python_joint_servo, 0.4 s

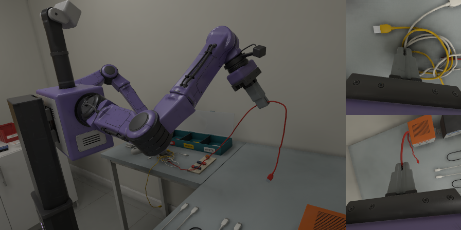R joints 137 98 78 100 10 137 22, 394 -647 394, 25 -44 -87, -97 -14 -21, 2. L joints 111 4 36 100 77 35 65, 481 25 21, 25 -11 -96, -38 -93 1, 3. Torso joints 761. Base. Camera -226 -1012 573, 59 76 -26, 76 -64 -12
right.servo_j([2.386, 1.712, 1.360, 1.740, 0.168, 2.400, 0.390])
right.gripper.move(0.002)
left.servo_j([1.943, 0.062, 0.633, 1.754, 1.350, 0.610, 1.141])
left.gripper.move(0.003)
torso.move(0.761)
base.move(0.000, 0.000, 0.000)

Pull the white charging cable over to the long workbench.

right.servo_j([2.388, 1.697, 1.386, 1.706, 0.144, 2.426, 0.339])
right.gripper.move(0.000)
left.servo_j([1.943, 0.062, 0.632, 1.754, 1.349, 0.610, 1.143])
left.gripper.move(0.000)
